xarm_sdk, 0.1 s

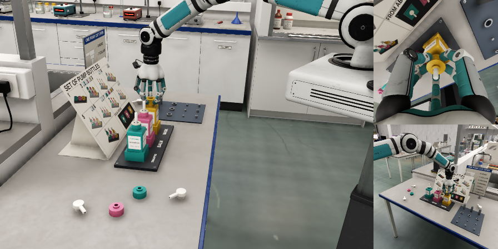R 752 116 144, 1 1 -100, -87 -49 -2, 35, tips 0 -25 146, 25 -8 146, 16 21 146, -14 20 146, -24 -8 146. Base. Camera -166 1035 633, 56 -71 -42, -77 -63 4
arm.set_servo_cartesian([752.4, 116.4, 144.4, -179.0, 0.1, -60.6])
arm.set_gripper_position(187)
arm.move_thumb(0.0, -25.4, 145.8)
arm.move_index(25.0, -8.1, 146.2)
arm.move_middle(15.7, 20.6, 146.1)
arm.move_ring(-14.3, 20.5, 145.8)
arm.move_little(-23.5, -7.5, 146.1)
base.move(0.0, 0.0, 0.0)

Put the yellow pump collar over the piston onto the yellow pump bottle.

arm.set_servo_cartesian([751.7, 116.1, 142.5, -179.5, 0.5, -69.6])
arm.set_gripper_position(108)
arm.move_thumb(0.0, -13.6, 140.0)
arm.move_index(8.6, -0.5, 138.0)
arm.move_middle(5.9, 5.0, 137.2)
arm.move_ring(-6.3, 6.5, 137.8)
arm.move_little(-5.9, -3.4, 137.3)
base.move(0.3, 0.0, 0.0)
